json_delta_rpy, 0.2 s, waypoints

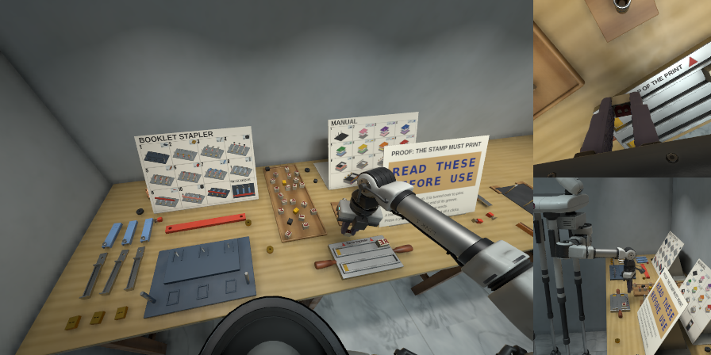R 598 -232 871, 0 0 -100, -11 -99 0, 19. Base. Camera 252 7 1418, 72 6 -69, 8 -100 0

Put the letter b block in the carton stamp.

{"arm": {"position": {"x": -11.0, "y": -24.0, "z": 1.0}, "rotation": {"roll": 0.0, "pitch": 0.0, "yaw": 20.0}, "grip": 0.00}, "base": {"forward": 0.2, "left": 0.3, "turn_left": 0.0}}
